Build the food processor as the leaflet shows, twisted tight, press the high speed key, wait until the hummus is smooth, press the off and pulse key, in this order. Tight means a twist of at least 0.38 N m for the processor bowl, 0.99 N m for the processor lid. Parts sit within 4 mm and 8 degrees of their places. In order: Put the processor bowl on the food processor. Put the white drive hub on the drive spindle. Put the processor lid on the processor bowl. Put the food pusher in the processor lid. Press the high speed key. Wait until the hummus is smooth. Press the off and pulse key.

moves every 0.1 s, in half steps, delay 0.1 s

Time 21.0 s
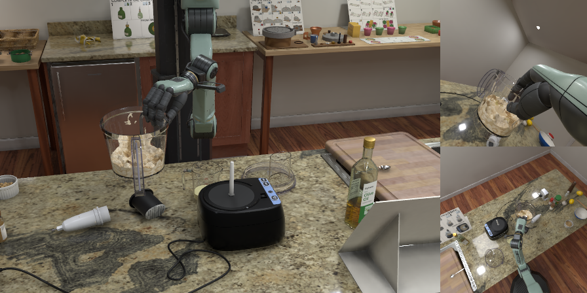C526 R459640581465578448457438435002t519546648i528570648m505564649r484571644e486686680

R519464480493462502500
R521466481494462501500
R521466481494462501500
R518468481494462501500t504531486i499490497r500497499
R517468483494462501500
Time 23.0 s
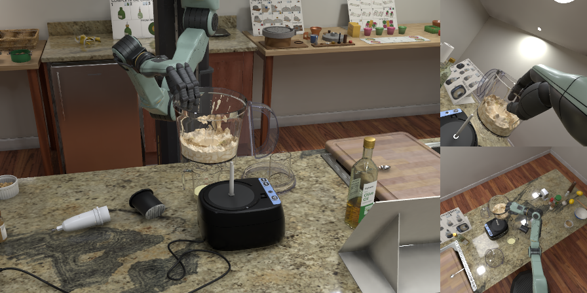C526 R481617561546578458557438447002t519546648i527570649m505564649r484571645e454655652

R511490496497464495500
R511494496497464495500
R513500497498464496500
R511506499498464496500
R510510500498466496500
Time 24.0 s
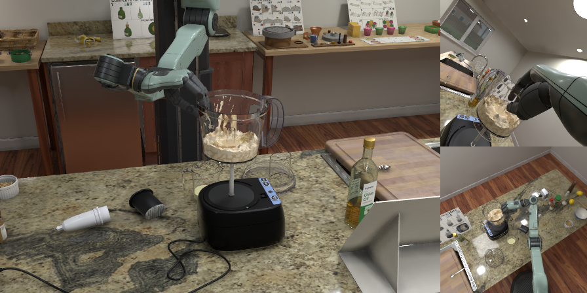C526 R487622560561578489577438486002t519546648i527570649m505564649r484571645e452630640

hold
R499494502498500493500i500491498r500496499
hold
R500502503499502492500
R502516504500502487500
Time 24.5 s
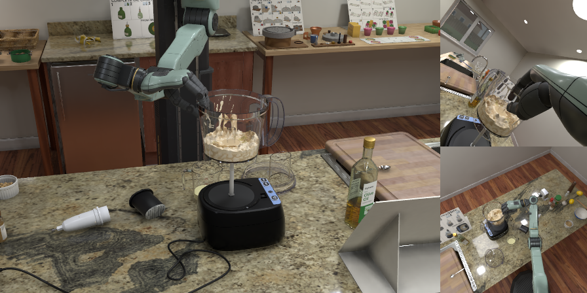C526 R487622560562578489576437487003t519546648i527571649m505564649r484571645e452630640

R501532506500500487500
R500542503
R499550502
R500552503
R499552504
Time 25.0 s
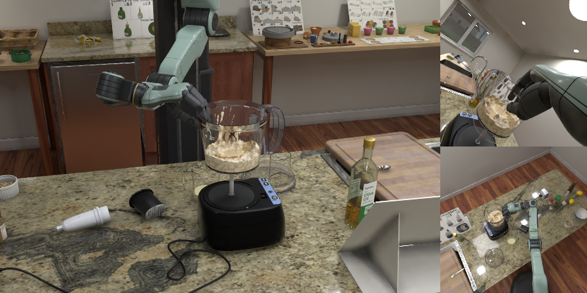C526 R488632560565575489574434486003t519546648i527571649m505564649r484571645e453637643

R500552503
R499550502
R499544502
R497534503
R499524504
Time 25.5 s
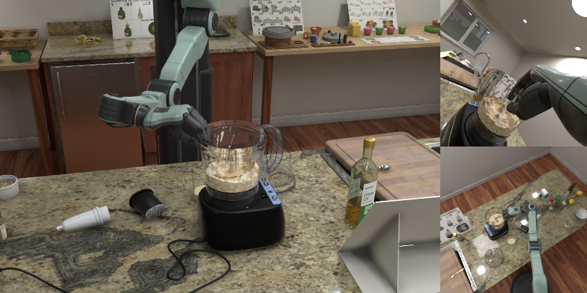C526 R488648560565575489574434486003t519546648i527571649m505564649r484571645e454643645

R500514503
R500510503498500493500
R499508502
hold
R499498502
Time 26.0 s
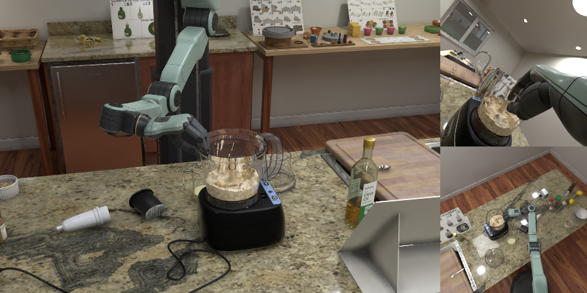C526 R488653560566575489573433486003t519546648i527571649m505564649r484571645e454645646

hold
hold
hold
hold
hold
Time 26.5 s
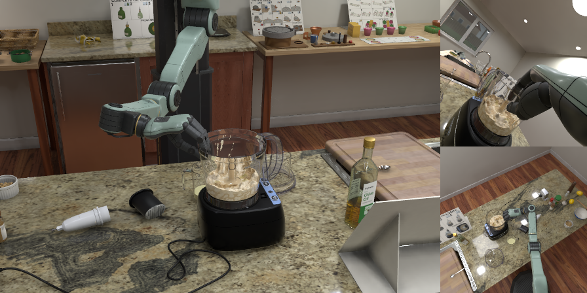C526 R488653560566575489573434486003t519546648i527571649m505564649r484571645e454644646

hold
hold
R500498503499502494500i500490496m501493496r500495498
R502498507499508494500
R503498513499514494500
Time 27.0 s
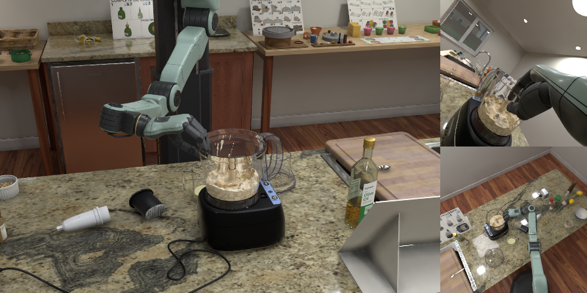C526 R488653560566575489573434486002t519546648i527570649m505564649r484571645e454645646

R506498518499518494500
R508498519499522494500
R509498518499522494500
R509498518498520493500
R510498516498520493500
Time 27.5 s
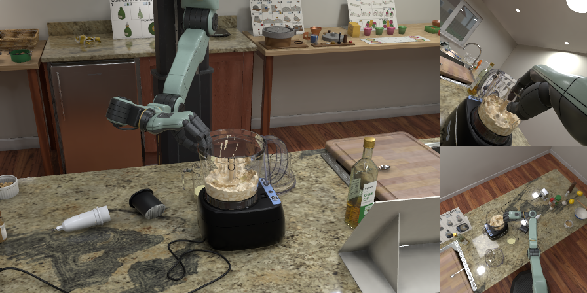C526 R489653564562575478570434472002t519546648i527570648m505565649r483571645e457661656

R510498516499520494500
R509498515498518496500
R507498511497514495500
R506496508497510495500t505531486i499491498
R505496509498510493500
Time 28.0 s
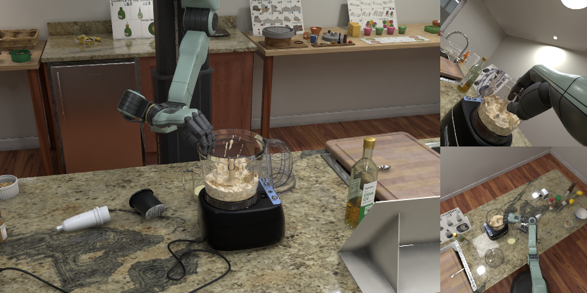C526 R491653567558575468564434461002t519546648i528570648m505565649r483571645e460671665

R504496508497510495500
R504496508497510495500
R505496507497510495500
R505496507498508496500
R503496505498506496500
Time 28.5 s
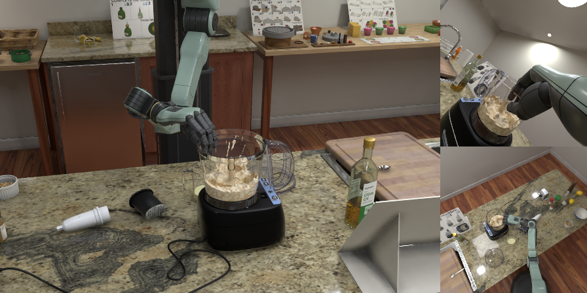C526 R493653568555575462560434455003t519546648i527571649m505565649r483571645e463676669

R500496503497502495500
hold
hold
R500498503497504495500
R502498504497506495500
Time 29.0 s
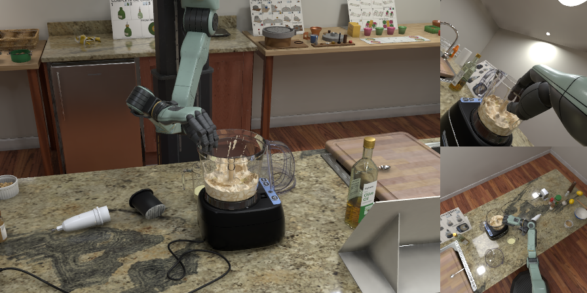C526 R493653569554575462559434454003t519546648i527571649m505565649r483571645e463677670

R503498505498506496500
R505496507498506496500
R503498505497508495500
R503498505497506495500
hold
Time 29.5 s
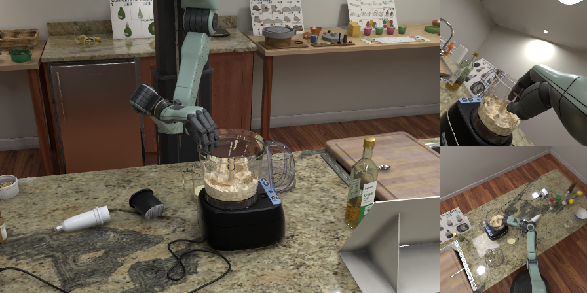C526 R494653570552575459556434450003t519546648i527571649m505565649r483571645e465679673

hold
hold
R502496501497504495500
R503496503497506495500
R503498505495506496500
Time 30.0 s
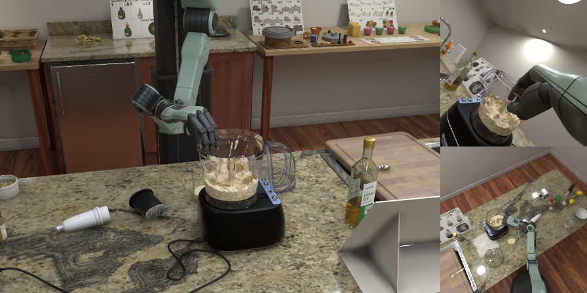C526 R494653570551575458555434450003t519546648i527571649m505565649r483571645e465680674

R503498505495506496500
R503496505498506496500
R505496504498506496500
hold
R500498503
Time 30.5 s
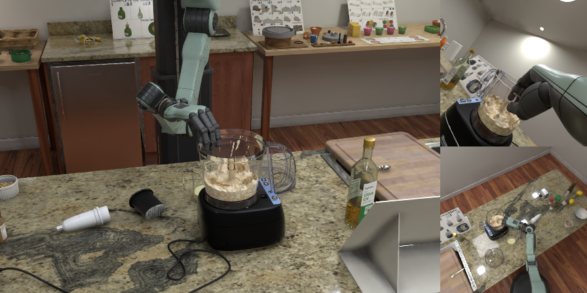C526 R495653571548575455553434446003t519546648i527571649m505565649r483571645e467682676

Rm501493497r501494497
hold
hold
R500498503497504495500
R502496504497506495500
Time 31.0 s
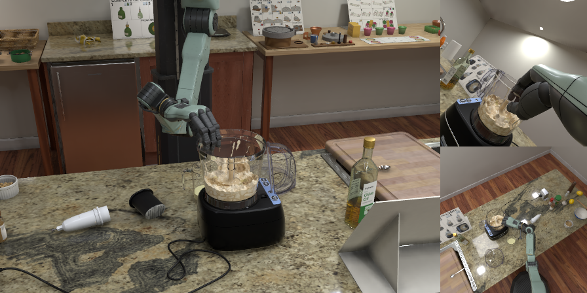C526 R495653571548575455553434446003t519546648i527571649m506565650r484571645e467682676

R505496504495506496500
R506498505495506496500
R505498507497506495500
R503496505497506495500
hold
